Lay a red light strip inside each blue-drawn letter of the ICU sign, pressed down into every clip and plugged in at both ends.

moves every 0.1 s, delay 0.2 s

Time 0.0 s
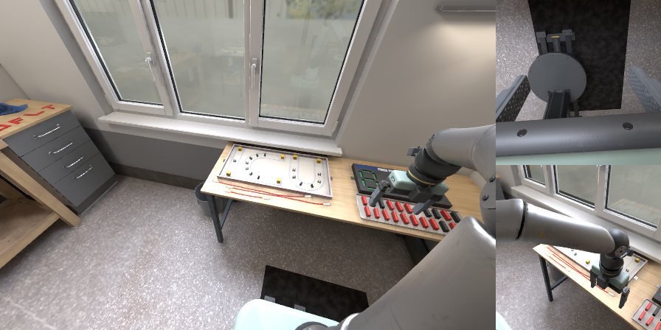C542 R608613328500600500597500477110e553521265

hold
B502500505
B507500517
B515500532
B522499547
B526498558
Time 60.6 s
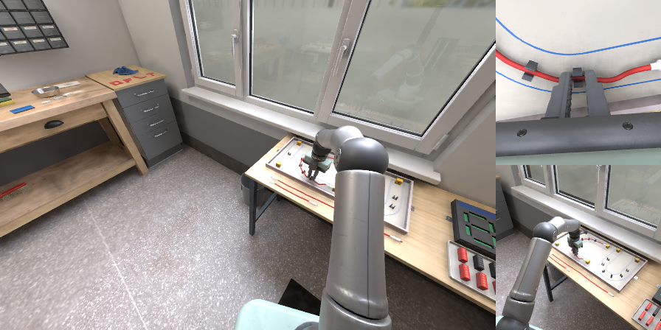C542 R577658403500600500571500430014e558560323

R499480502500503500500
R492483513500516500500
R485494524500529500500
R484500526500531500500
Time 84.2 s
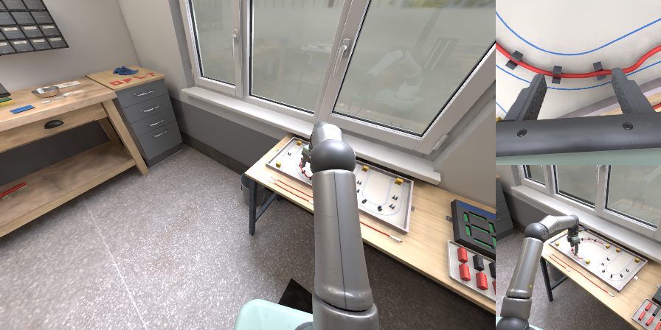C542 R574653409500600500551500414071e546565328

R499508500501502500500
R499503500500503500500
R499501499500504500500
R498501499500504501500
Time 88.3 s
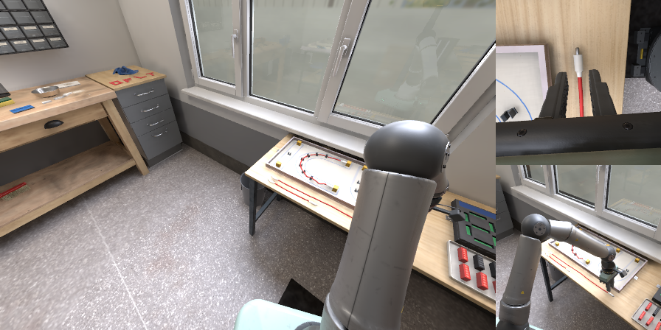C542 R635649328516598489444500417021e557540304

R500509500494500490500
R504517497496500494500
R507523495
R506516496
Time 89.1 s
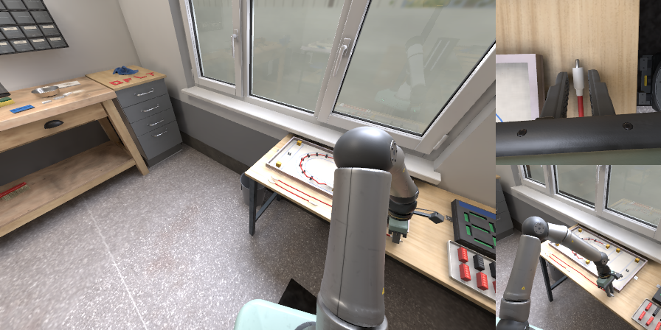C542 R636660327531593479444500417021e552549316

hold
hold
hold
hold
hold
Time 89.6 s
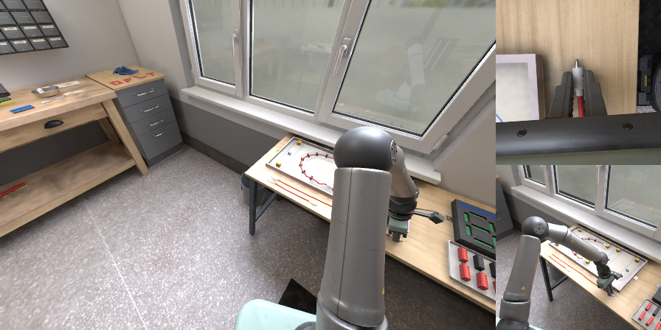C542 R636660327531593479444500417010e552549316

R500488500
R500476500
R502466503500498501500
R505464508500494502500
R514474521501483504500
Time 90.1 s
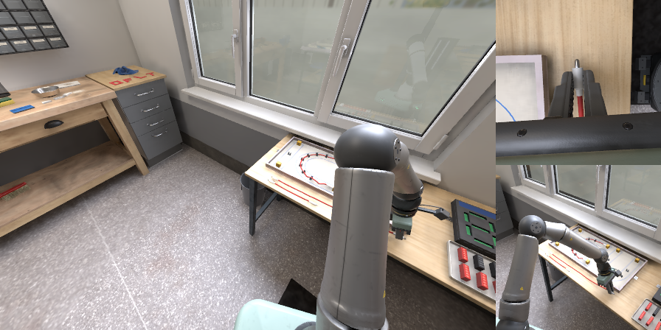C542 R636653327531593479444500417010e550546313

R522489535501472506500
R527499543501467505500
R527504544502466504500
R527507544502466503500
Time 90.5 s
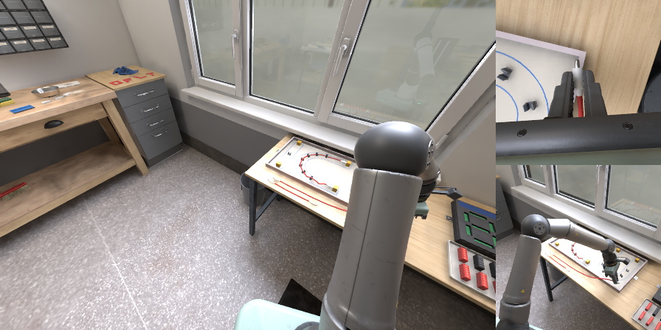C542 R644643338529595489472498404010e556542307

R527508544503465501500
R526508545503465500500
R527507544503465499500
R527507545504465497500
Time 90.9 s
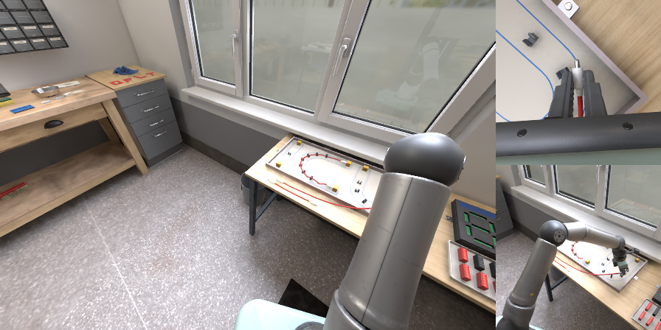C542 R656646358527596507525500403010e572547307

R527508544505467495500
R526512542504472495500
R524516537503479496500
R520518529502489497500
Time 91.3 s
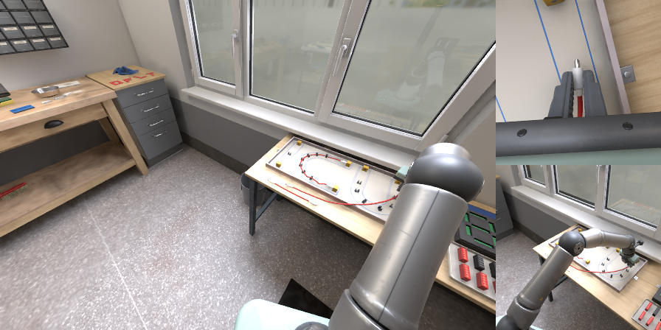C542 R667649377524594524569501428010e588558308

R515517521501496498500
R507511512
hold
hold
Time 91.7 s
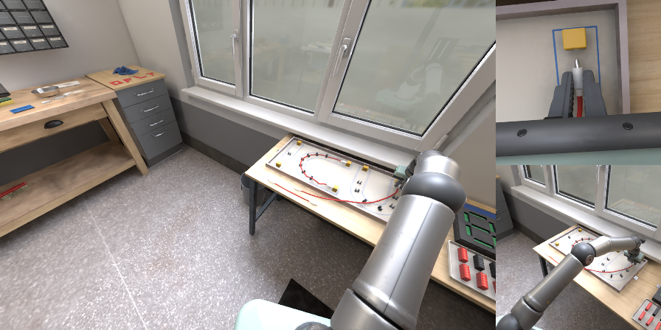C542 R675656388523593529579500439010e598575311

hold
R501500503
R503500504501500500500
R503501504
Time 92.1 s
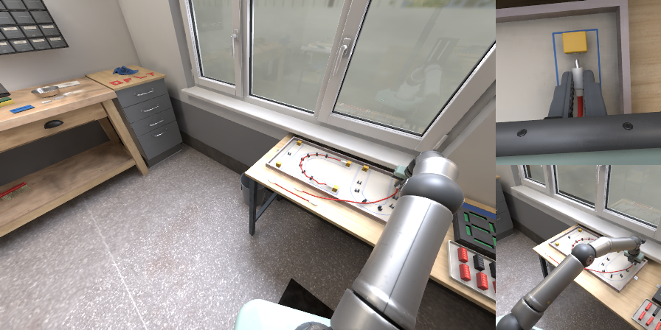C542 R676656389523593530579500439010e599576312

R502500503
R502500503
R503500504
R504500506501500499500
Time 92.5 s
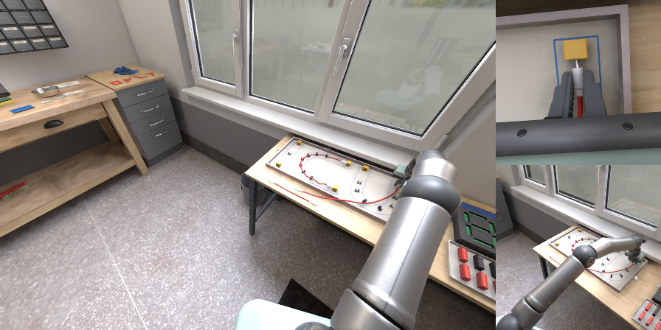C542 R677656390523593530579500439010e600578313

R506500508
R507501510502500498500
R508501511503500498500
R507500509
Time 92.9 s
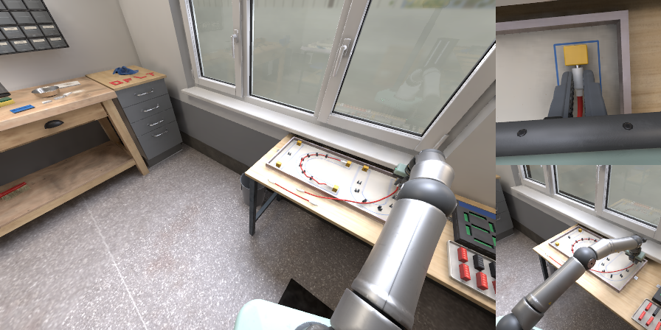C542 R678656392523593530579500439010e601582313

hold
hold
R503500504502500498500
R501500501501500499510
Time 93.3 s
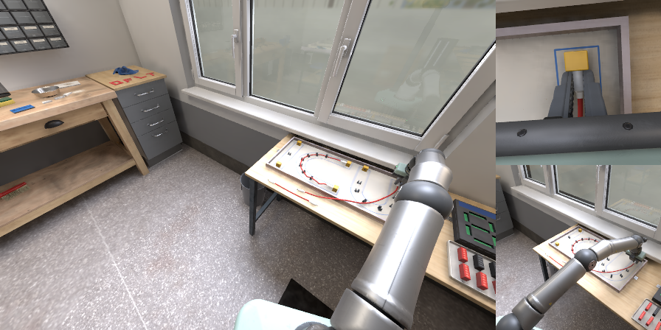C542 R679656393522593530579500439010e602584314

R500500501
hold
hold
R500498500
